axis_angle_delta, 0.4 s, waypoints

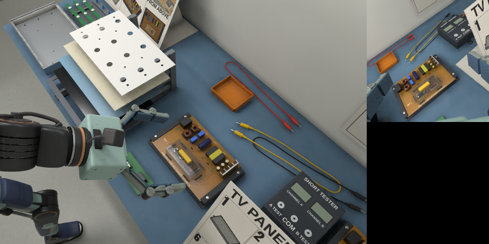R 589 -66 238, 82 2 -57, -3 -100 -7, 138. Base. Camera 545 -307 754, 13 50 -85, 97 -26 0

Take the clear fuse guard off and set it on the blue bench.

position: -2.0 3.9 -6.8; rotation: -0.17 0.15 0.97 26.3
base: 0.0 0.0 0.0
